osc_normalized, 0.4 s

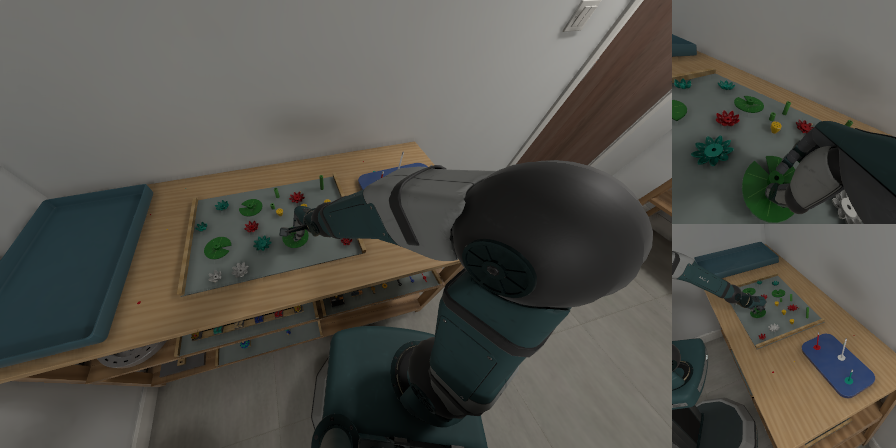R 391 343 51, -11 34 -94, 96 29 0, 6, tips 15 32 124, 16 63 125, 7 45 65. Camera 14 181 615, 60 6 -80, 10 -99 0

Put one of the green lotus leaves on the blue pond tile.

[0.004, -0.006, 0.034, 0.000, 0.000, 0.000, 1.00, 0.000, 0.000, 0.000, 0.000, 0.000, 0.000, 0.000, 0.000, 0.000]
